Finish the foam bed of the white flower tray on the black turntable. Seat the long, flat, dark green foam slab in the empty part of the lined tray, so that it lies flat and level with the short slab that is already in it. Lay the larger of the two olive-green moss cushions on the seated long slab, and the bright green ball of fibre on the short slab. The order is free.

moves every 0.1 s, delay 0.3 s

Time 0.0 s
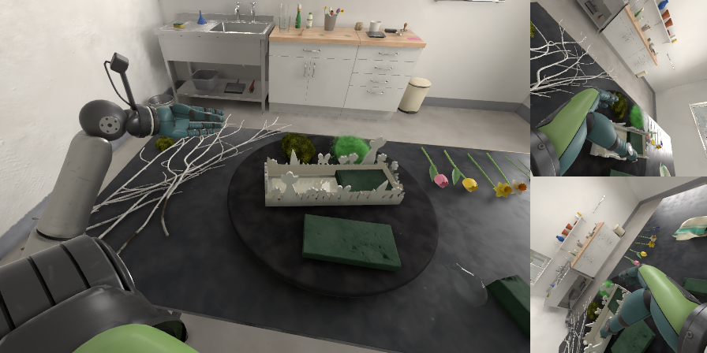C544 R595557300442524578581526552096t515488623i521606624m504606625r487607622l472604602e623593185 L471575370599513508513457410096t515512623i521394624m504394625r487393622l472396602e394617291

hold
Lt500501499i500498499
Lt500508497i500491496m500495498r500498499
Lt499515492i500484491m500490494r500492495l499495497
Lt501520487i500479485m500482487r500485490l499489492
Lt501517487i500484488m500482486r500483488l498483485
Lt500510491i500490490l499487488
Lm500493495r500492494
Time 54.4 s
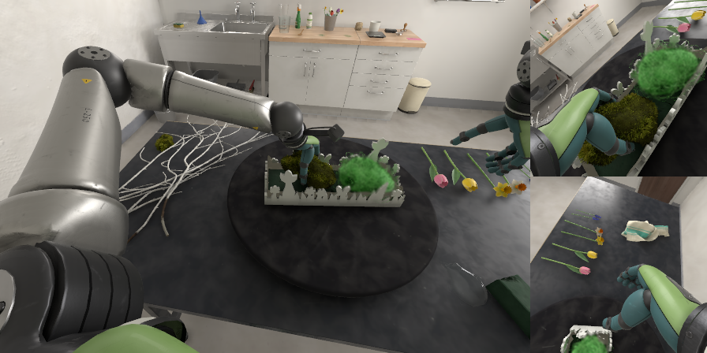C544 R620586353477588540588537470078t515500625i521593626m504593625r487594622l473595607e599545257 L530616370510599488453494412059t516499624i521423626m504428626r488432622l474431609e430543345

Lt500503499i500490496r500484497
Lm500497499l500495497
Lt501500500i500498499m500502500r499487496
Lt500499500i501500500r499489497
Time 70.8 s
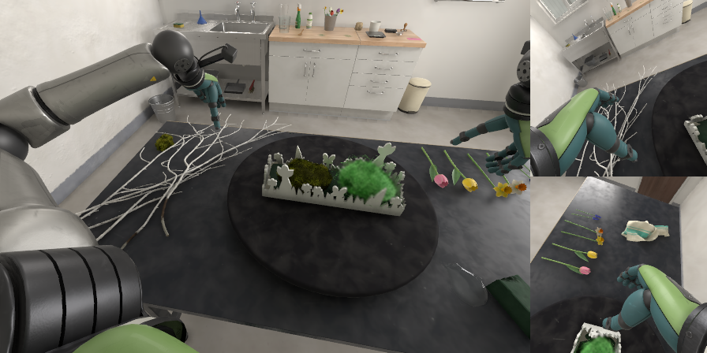C544 R620586353477588540588537470078t515500625i521593626m504593625r487594622l473595607e599545257 L466586396516599503503503400096t515512623i521396625m504393626r488393622l472395602e390559322

hold
hold
hold
hold
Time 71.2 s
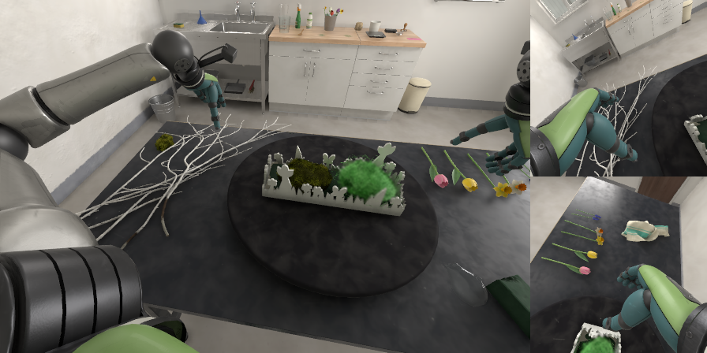C544 R620586353477588540588537470078t515500625i521593626m504593625r487594622l473595607e599545257 L466586396516599503503503400096t515512623i521396625m504393626r488393622l472395602e390559322

hold
hold
hold
hold
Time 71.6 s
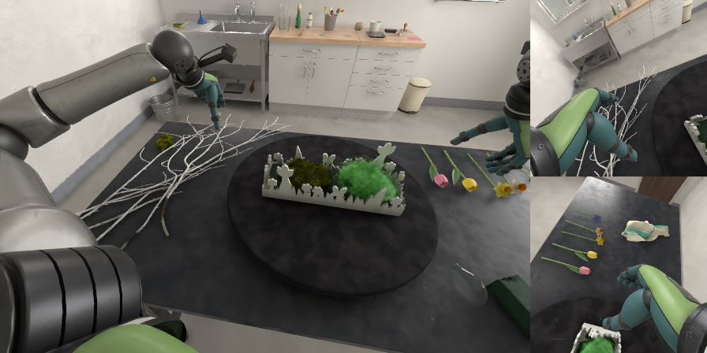C544 R620586353477588540588537470078t515500625i521593626m504593625r487594622l473595607e599545257 L466586396517599503503503400096t515512623i521396625m504393626r488393622l472395602e390559322

hold
hold
hold
hold
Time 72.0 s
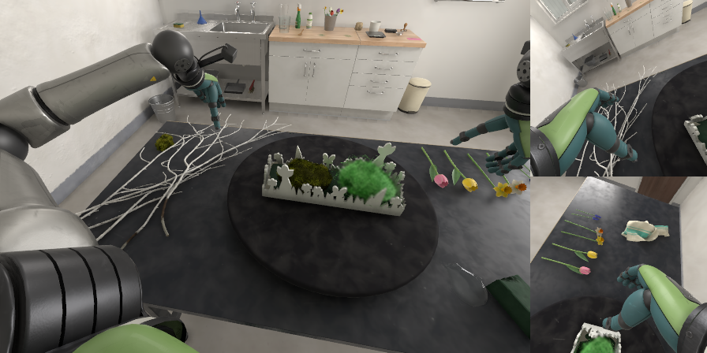C544 R620586353477588540588537470078t515500625i521593626m504593625r487594622l473595607e599545257 L466586396517599503503503400096t515512623i521396625m504393626r488393622l472395602e390559322

hold
hold
hold
hold
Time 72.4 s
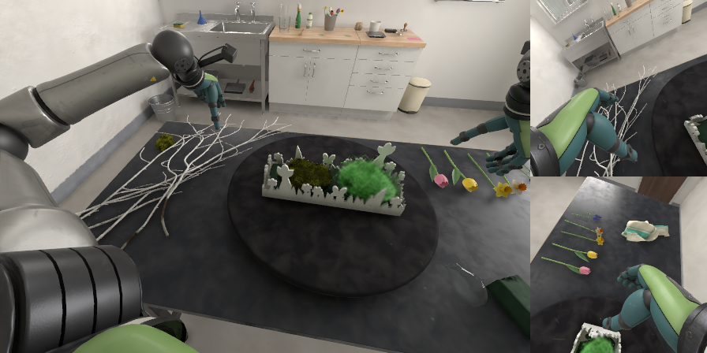C544 R620586353477588540588537470078t515500625i521593626m504593625r487594622l473595607e599545257 L466586396517599503503503400096t515512623i521396625m504393626r488393622l472395602e390559322

hold
hold
hold
hold
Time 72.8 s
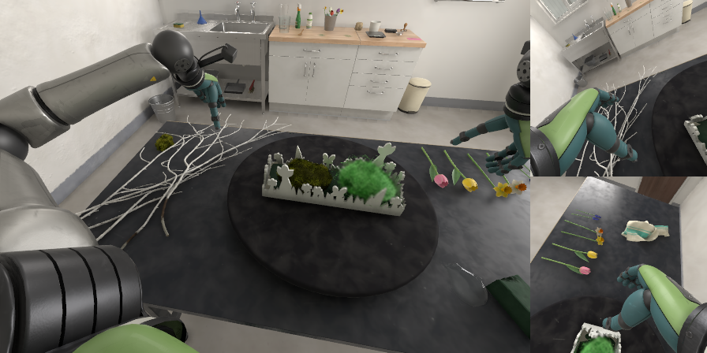C544 R620586353477588540588537470078t515500625i521593626m504593625r487594622l473595607e599545257 L466586396516599503503503400096t515512623i521396625m504393626r488393622l472395602e390559322

done
